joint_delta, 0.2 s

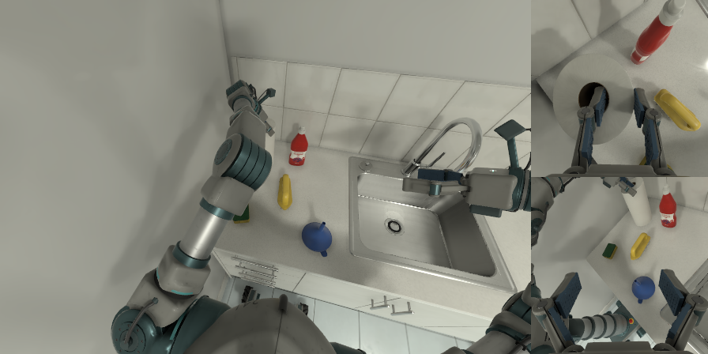R joints 78 55 -18 114 -66 89 28, 399 -203 423, 34 78 -52, 72 -57 -39, 96. L joints 128 -20 138 65 74 67 -70, 692 189 229, 40 -29 -87, -58 -82 1, 36. Torso joints 370. Base. Camera 79 17 756, 58 17 -80, 28 -96 0

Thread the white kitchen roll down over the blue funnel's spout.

L505501495492495510509491
